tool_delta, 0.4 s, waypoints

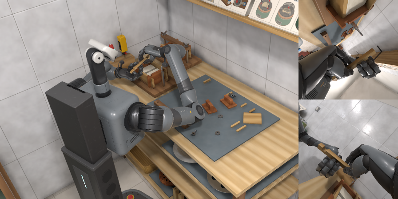R -142 933 1611, -54 77 35, -69 -64 34, 7, tips 17 36 124, 25 59 124, 6 58 125, -14 43 56. L -171 948 1582, 54 -77 -34, -66 -63 40, 10, tips 16 -32 124, 25 -58 125, 6 -57 126, -13 -40 67. Base. Camera 1163, -7 60 80, 99 12 0

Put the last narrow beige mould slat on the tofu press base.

R500500500500500500493t501518494i499491496m500491495r500500500 L500500500500500500490t502482494i499508497m500510495r500500497 B500500500
